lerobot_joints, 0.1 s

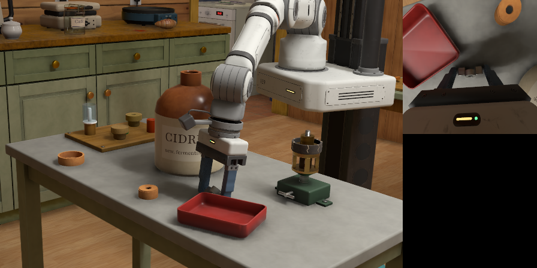R joints -45 78 37 -6 58 -140, 621 533 14, 14 1 -99, 14 -99 1, 67. Torso joints 487. Camera 1135 1544 455, -41 -87 -27, -91 42 3
{"j1.pos": -45.0, "j2.pos": 78.3, "j3.pos": 37.4, "j4.pos": -6.2, "j5.pos": 58.2, "j6.pos": -140.0, "grip.pos": 61, "t1.pos": 486.6}

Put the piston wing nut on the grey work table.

{"j1.pos": -45.0, "j2.pos": 78.4, "j3.pos": 37.3, "j4.pos": -6.2, "j5.pos": 58.2, "j6.pos": -140.0, "grip.pos": 43, "t1.pos": 486.6}
